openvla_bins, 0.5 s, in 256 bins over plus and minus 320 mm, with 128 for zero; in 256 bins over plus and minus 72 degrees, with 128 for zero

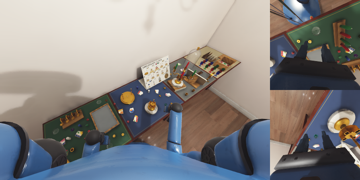R 303 197 834, 8 33 94, -97 -20 15, 46. L -218 379 655, 0 58 81, -100 1 -1, 47. Base. Head -1 54. Camera 1717, 0 -58 -81

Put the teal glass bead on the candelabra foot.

128 128 128 129 128 128 124 128 128 128 128 128 128 127 133 132 123 128 128
